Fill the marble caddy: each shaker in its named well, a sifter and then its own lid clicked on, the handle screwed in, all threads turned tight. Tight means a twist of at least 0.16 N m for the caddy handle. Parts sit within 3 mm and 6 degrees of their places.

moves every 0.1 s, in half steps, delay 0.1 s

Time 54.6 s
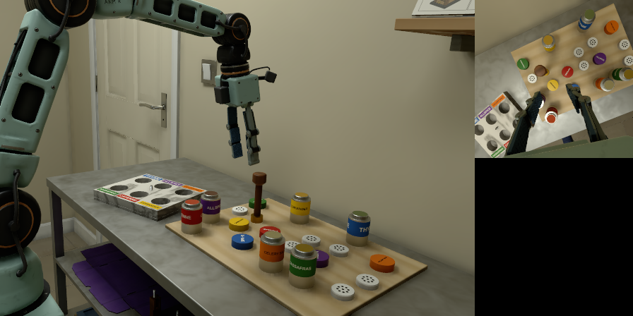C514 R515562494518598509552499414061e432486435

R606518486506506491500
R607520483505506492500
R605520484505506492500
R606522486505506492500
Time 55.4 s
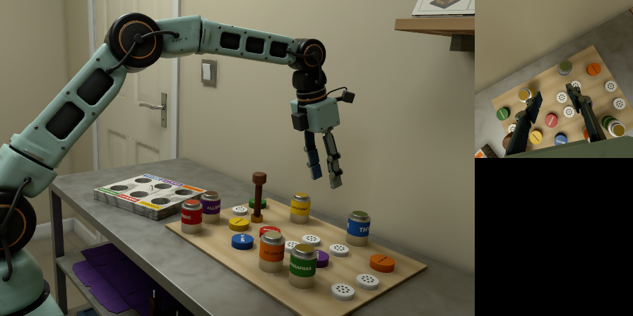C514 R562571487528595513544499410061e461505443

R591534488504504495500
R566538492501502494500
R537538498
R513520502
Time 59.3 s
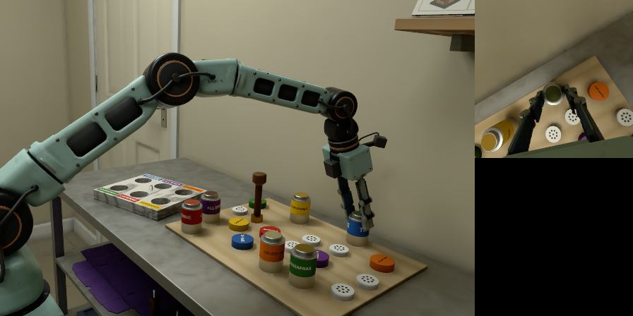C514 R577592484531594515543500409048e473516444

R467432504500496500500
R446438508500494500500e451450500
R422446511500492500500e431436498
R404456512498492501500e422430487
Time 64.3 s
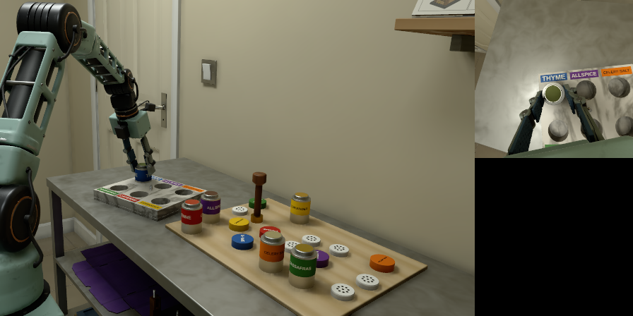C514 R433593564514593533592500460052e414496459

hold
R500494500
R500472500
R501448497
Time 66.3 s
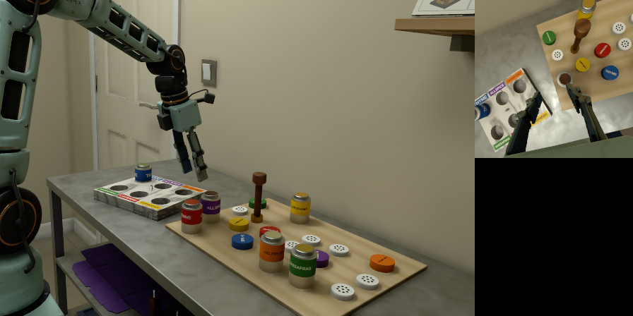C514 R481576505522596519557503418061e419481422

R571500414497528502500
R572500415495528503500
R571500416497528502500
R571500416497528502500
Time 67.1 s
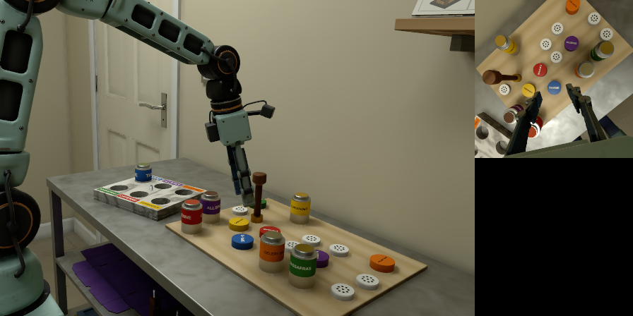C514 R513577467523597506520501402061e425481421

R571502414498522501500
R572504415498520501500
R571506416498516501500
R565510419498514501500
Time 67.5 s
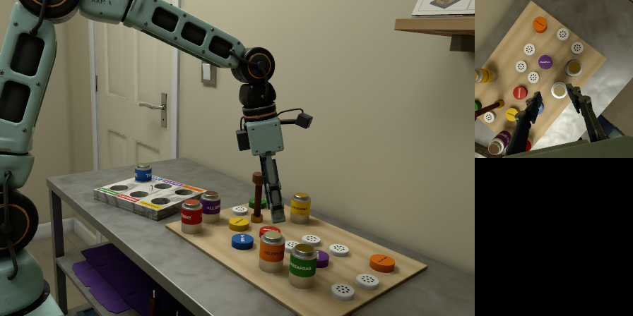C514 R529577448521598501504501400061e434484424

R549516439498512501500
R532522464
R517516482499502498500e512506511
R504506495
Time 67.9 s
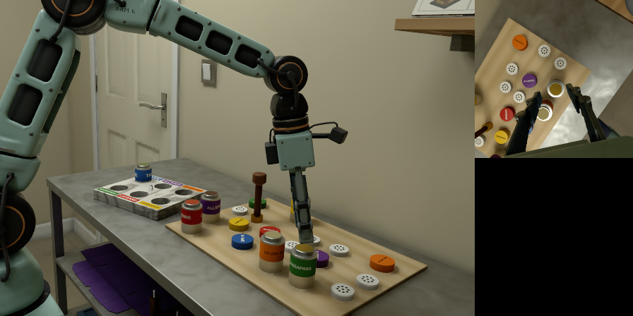C514 R538581437520598499497500400061e441487426

hold
hold
R498532501499502498500
R497562502
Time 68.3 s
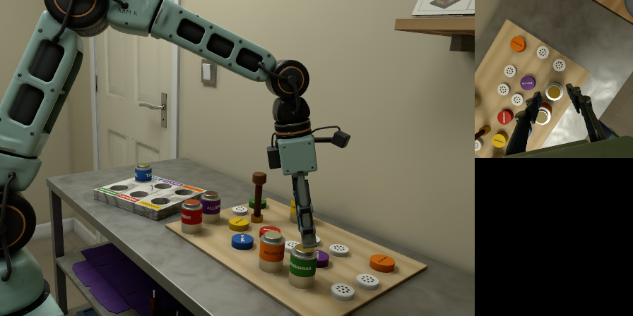C514 R538582436521598499497500400061e441487427

R497556502
R497534499
R500516500
R500506500
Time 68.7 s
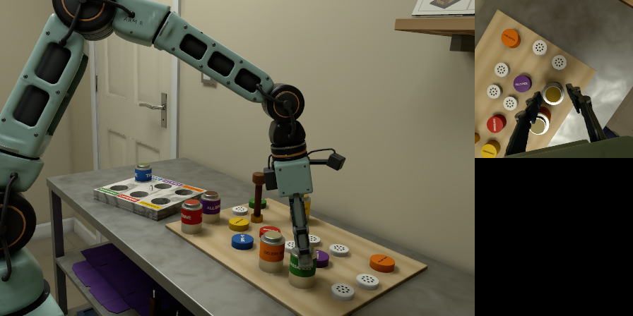C514 R538593437521598499496499400061e443488428

hold
R500498500500500500473
R500500500
hold
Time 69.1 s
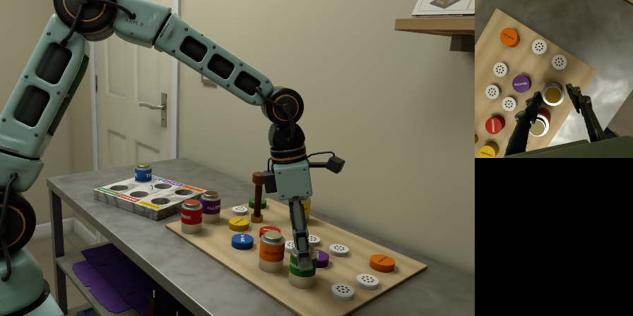C514 R538593437521598499496500400056e443488428

hold
hold
hold
hold
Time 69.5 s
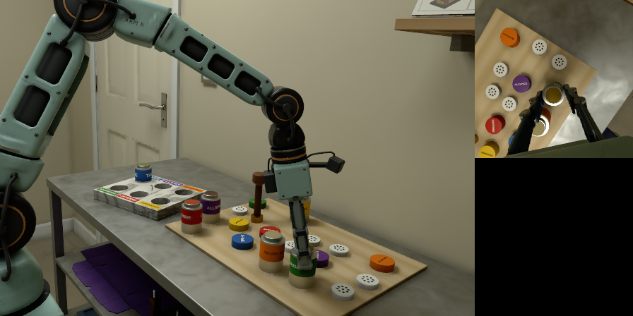C514 R538593437521598499496500400048e443488428

hold
R500472500
R500440500
R500412500502496499500
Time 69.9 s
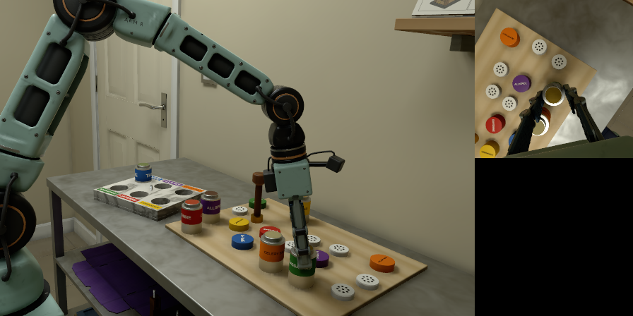C514 R538589437521598499496500400048e441487427

R498406501500490500500
R491422508500490500500
R478450521500492500500
R457470541500488500500
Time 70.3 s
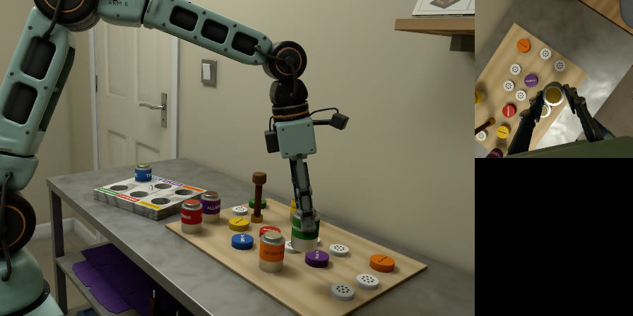C514 R536571438521598501502500400048e435484423

R439484557500486500500
R426492567500484500500
R420498573499482503500
R419500574499480503500
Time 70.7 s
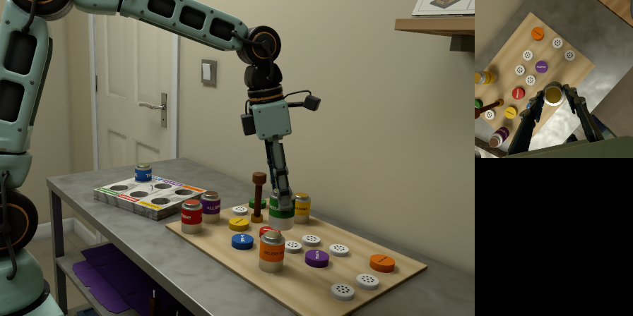C514 R522568450522598503513500401048e425481418

R418502577501480502500
R420502573501478502500
R419504574501476502500
R420504573501478502500
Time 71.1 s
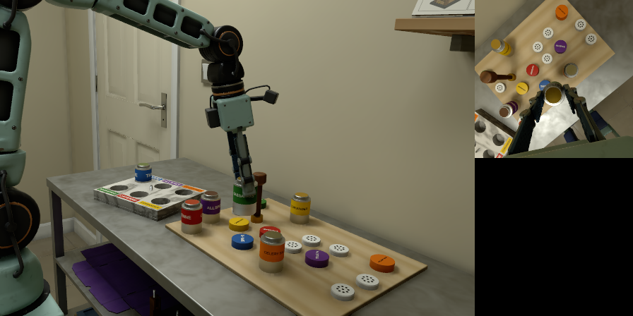C514 R505568467521598506529499404048e418479414

R417504575501476502500
R420504573500476500500
R420506573501476502500
R417506575501476502500
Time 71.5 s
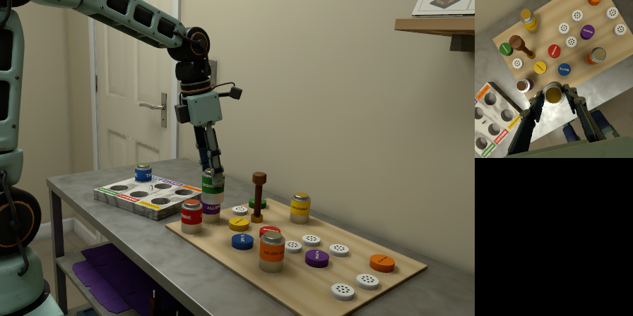C514 R487569483519598509546499411048e415479413

R419508574501476502500
R419508574501474502500
R420508576501476502500
R421508575500478500500
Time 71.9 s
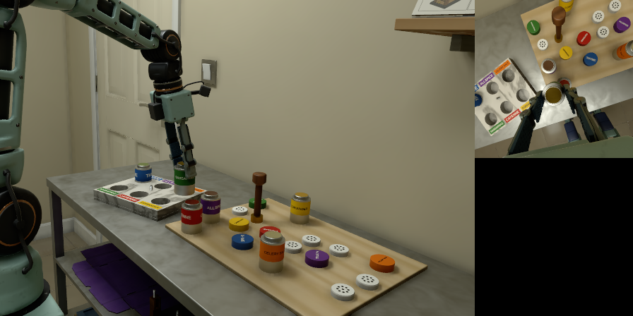C514 R469571499517598513562500421048e415479417

R417508575500476500500
R420510573501478502500
R422510572503480501500
R421512575503480501500
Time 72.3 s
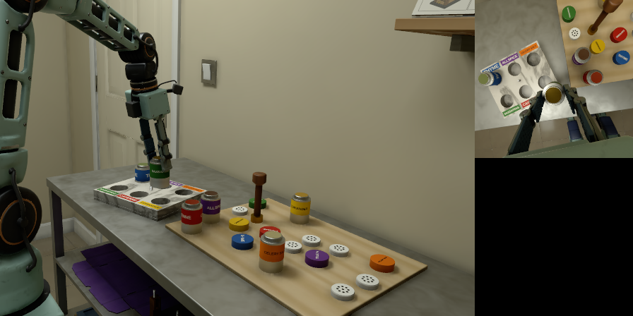C514 R451573516514598515574499433048e415481425

R419512574501480502500
R420514573501482502500
R420516573501484502500
R422520572502486499500e485522559
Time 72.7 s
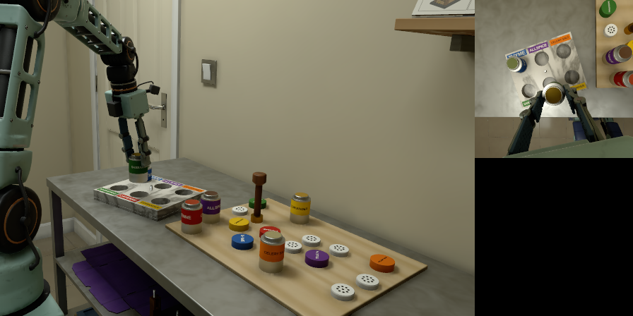C514 R433576532512598517583500444048e415484437

R430524565502488499500
R452530544503490501500
R474532523
R489520509501498502500
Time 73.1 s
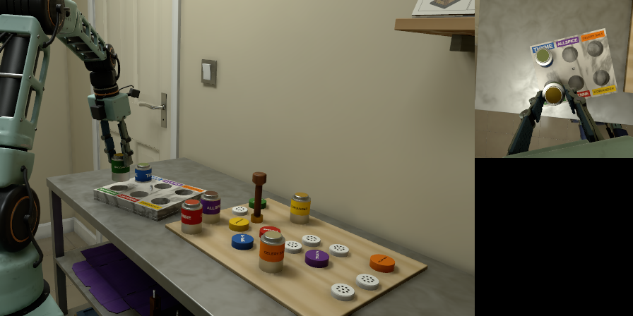C514 R420582544511598518587500451048e412488447

R497506502
hold
hold
hold
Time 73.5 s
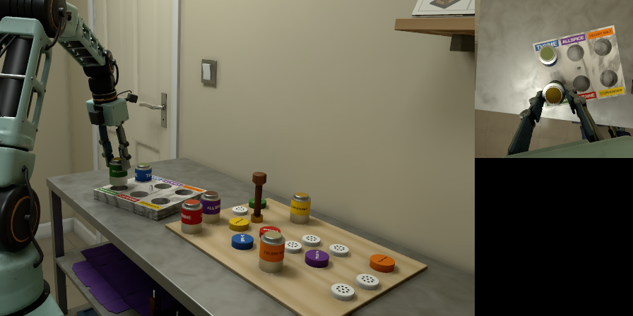C514 R420584544510598518587500451048e412489448

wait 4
R502508499
R502520499
R503532501
R502538499
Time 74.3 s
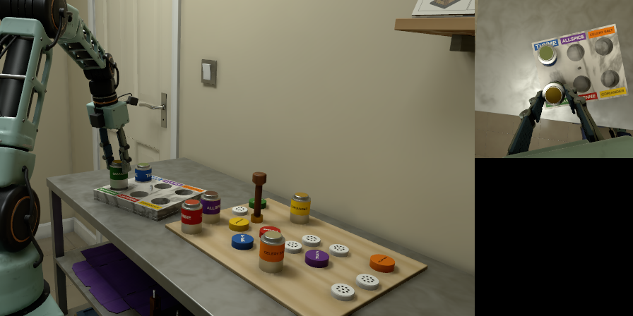C514 R420588544510598518587500451048e412489449

R500532500
R500522500
R500512500
hold
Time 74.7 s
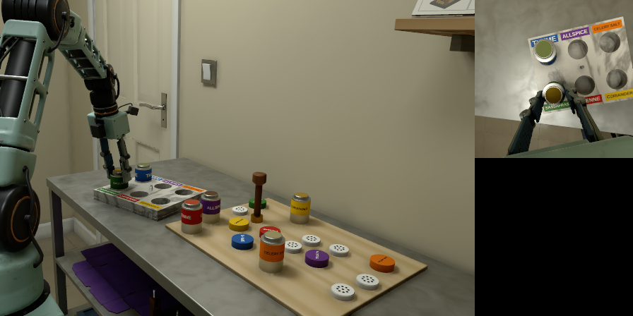C514 R420593544510598518587500451048e413490450

hold
R500502500
R500502500500500500513
R500500500
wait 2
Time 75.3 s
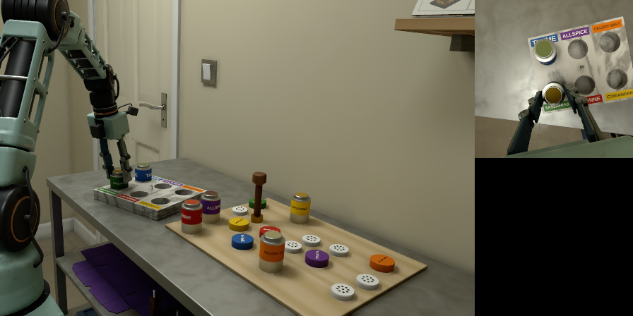C514 R420593544510598518587500451061e412490450

R500496500
R500474500
R502452499
R509446495
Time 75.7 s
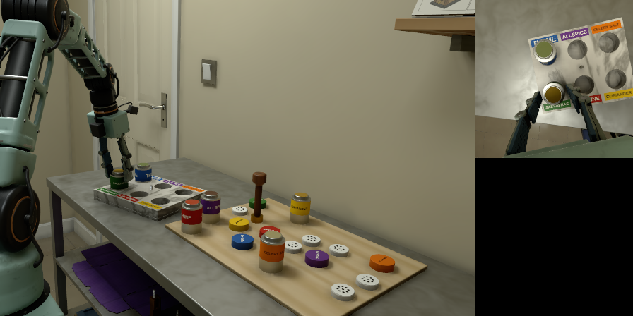C514 R420589544510598518587500451061e412489448

R519454488
R540460477
R562470467500502500500
R577480457
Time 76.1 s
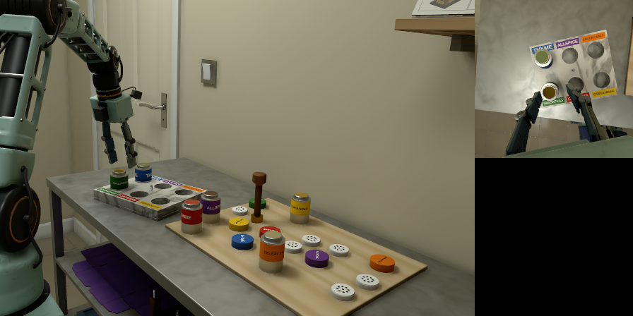C514 R426579541510598519587500451061e414486442

R585486455500504500500
R586492453
R588496452
R588496452499504498500
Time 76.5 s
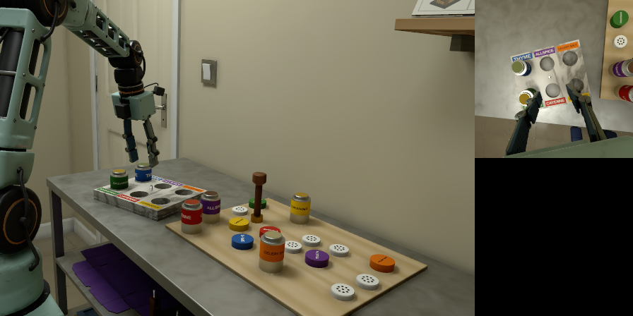C514 R445577531510598519586501449061e418484434

R585498452
R588500452500504500500
R588502452500504500500
R588504452
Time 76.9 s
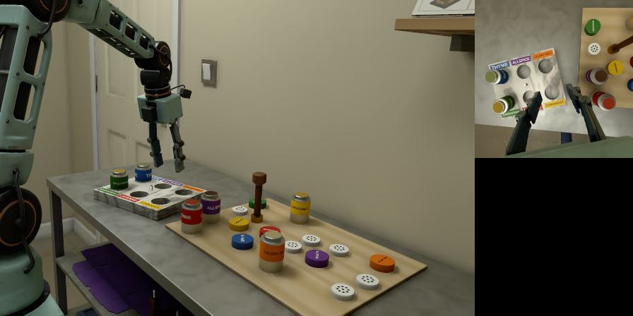C514 R464576520511598519585501447061e421483430

R587504451497502499500
R585506452497504499500
R578510459
R557518470
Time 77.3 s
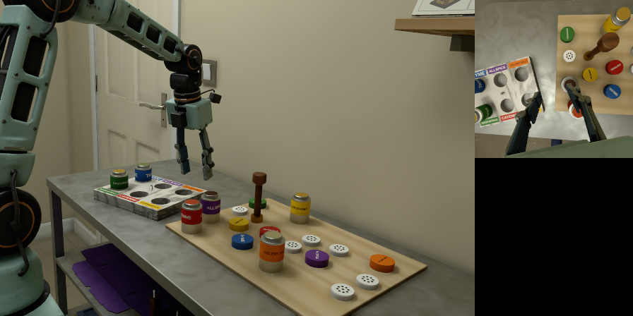C514 R483578510511598517584500445061e426483430

R532524483
R512518493
R503506498
hold
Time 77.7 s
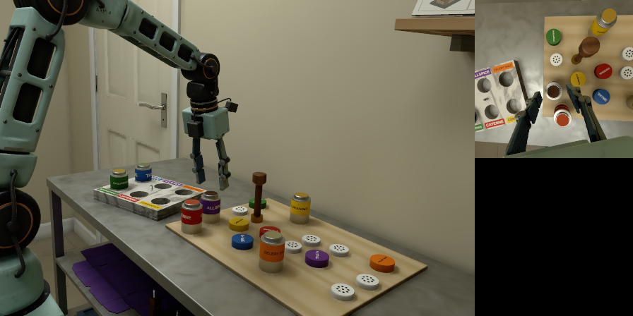C514 R490581506511598517584500445061e428484431

hold
R497532502502502499500
R495562503
R497560502
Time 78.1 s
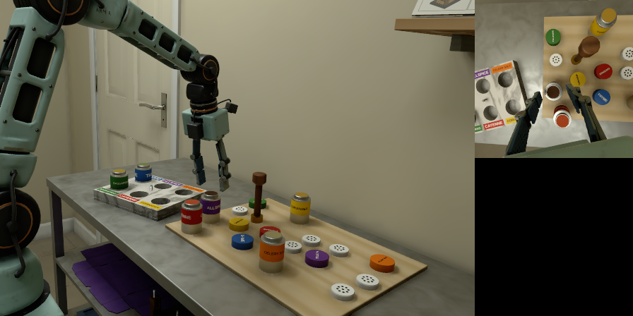C514 R489586506512598518583500444061e428485432

R498536501
R499516498
hold
hold
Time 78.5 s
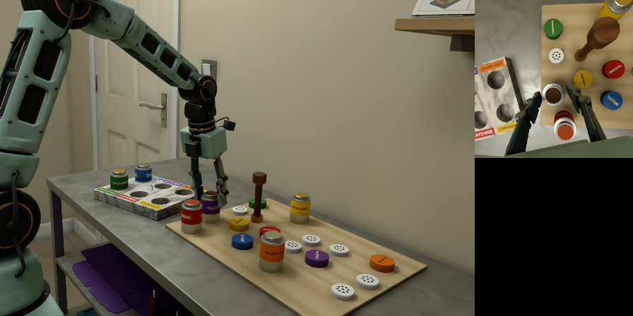C514 R489593506512598518583500444061e429485434

R501498502500500500473
hold
R500502500
hold
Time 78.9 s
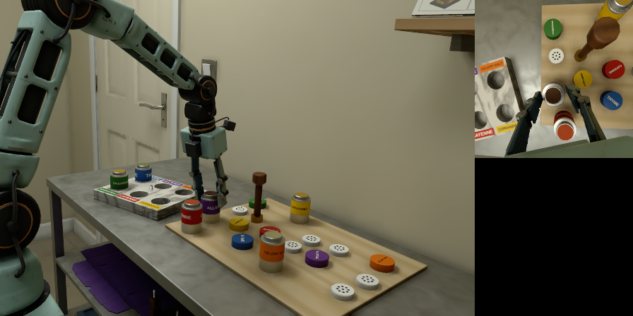C514 R489593507512598518583500444050e429485434

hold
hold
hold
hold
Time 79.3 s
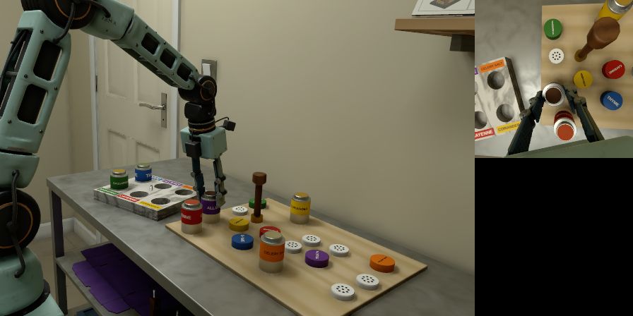C514 R489593507512598518583500444048e429485434

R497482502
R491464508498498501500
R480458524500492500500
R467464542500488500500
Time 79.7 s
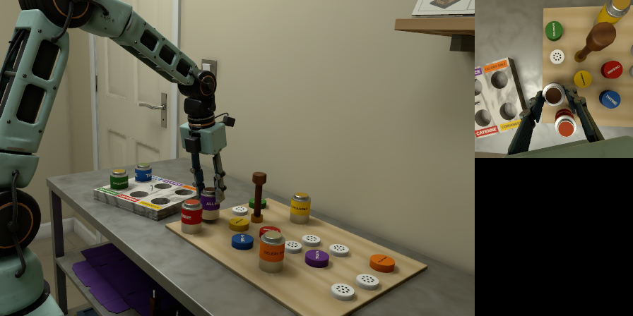C514 R487588508511598518584500445049e428485433

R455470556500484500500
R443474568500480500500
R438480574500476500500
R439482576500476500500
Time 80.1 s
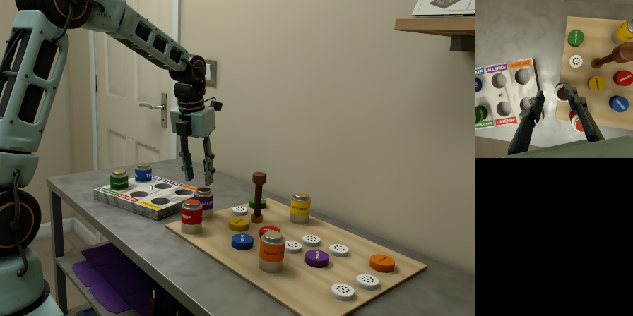C514 R477581521509598519590500457041e427486437

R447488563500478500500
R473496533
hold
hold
